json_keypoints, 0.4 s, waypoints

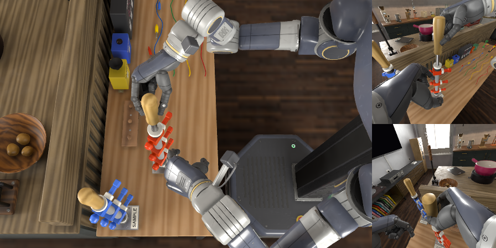R 555 23 1193, 0 68 -73, 100 1 0, 14, tips 15 26 124, 16 65 125, 6 45 63, -10 43 56, -22 42 51. L 465 109 1105, -19 -54 -82, -94 34 0, 34, tips 15 -13 125, 15 -80 126, 6 -43 74, -10 -40 66, -21 -40 59. Base. Camera 480 329 1920, -1 -35 -94, -100 0 1
{"right": {"points": [555.1, -58.7, 1281.2, 537.7, 22.7, 1193.2, 571.4, 23.0, 1193.3], "thumb": [15.5, 26.5, 124.1], "index": [15.6, 65.4, 125.2], "middle": [6.4, 44.8, 63.1], "ring": [-10.3, 42.9, 56.2], "little": [-22.2, 42.0, 51.5]}, "left": {"points": [487.6, 173.6, 1203.5, 439.2, 118.0, 1105.0, 490.0, 99.9, 1105.0], "thumb": [14.8, -12.9, 124.6], "index": [14.9, -80.5, 125.5], "middle": [6.3, -43.2, 73.8], "ring": [-9.9, -40.2, 65.9], "little": [-21.4, -39.5, 59.4]}, "base": [0.0, 0.0, 0.000]}

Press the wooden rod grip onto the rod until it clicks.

{"right": {"points": [555.6, -59.4, 1251.9, 544.8, 22.2, 1163.9, 565.3, 22.4, 1164.0], "thumb": [20.4, 64.0, 107.1], "index": [22.4, 29.3, 107.1], "ring": [-10.6, 42.4, 55.9], "little": [-22.0, 41.9, 51.7]}, "left": {"points": [487.6, 173.2, 1203.6, 439.1, 117.8, 1105.0, 490.1, 99.6, 1105.0], "thumb": [14.6, -13.0, 124.6], "middle": [6.3, -43.2, 73.7], "little": [-20.9, -39.6, 59.0]}, "base": [0.0, 0.1, 0.000]}
